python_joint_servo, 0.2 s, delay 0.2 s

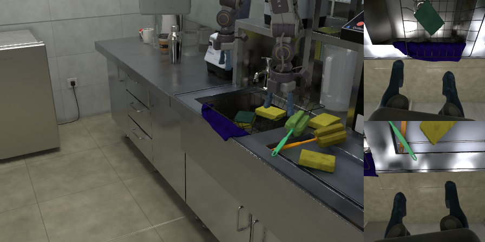R joints 108 27 15 104 22 -4 -62, 341 -278 191, 0 0 -100, 64 -77 0, 72. L joints 113 -10 30 129 24 12 37, 220 101 223, 0 0 -100, 17 -98 0, 72. Torso joints 725. Base. Camera 27 -1405 658, 1 91 -41, 100 -2 -1
right.servo_j([1.890, 0.465, 0.254, 1.815, 0.385, -0.062, -1.080])
right.gripper.move(0.072)
left.servo_j([1.980, -0.178, 0.526, 2.246, 0.419, 0.215, 0.648])
left.gripper.move(0.072)
torso.move(0.725)
base.move(0.000, 0.000, 0.000)

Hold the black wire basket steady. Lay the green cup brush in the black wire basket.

right.servo_j([1.890, 0.466, 0.254, 1.816, 0.384, -0.060, -1.081])
left.servo_j([1.981, -0.179, 0.527, 2.245, 0.419, 0.213, 0.649])
base.move(-0.008, 0.004, 0.161)
